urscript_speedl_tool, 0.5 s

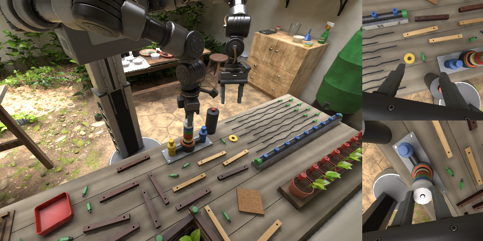R 32 447 499, 0 100 0, 17 0 -98, 30. L 217 416 593, 2 91 -42, -100 0 -6, 62. Camera 627, 0 67 74, 100 0 0

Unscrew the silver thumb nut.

speedl(in_tool([0.000, 0.000, -0.001, 0.00, 0.00, -2.22]), a=5) # right
rq_move(255) # right
speedl(in_tool([0.000, 0.000, 0.000, 0.00, 0.00, 0.00]), a=5) # left
rq_move(111) # left
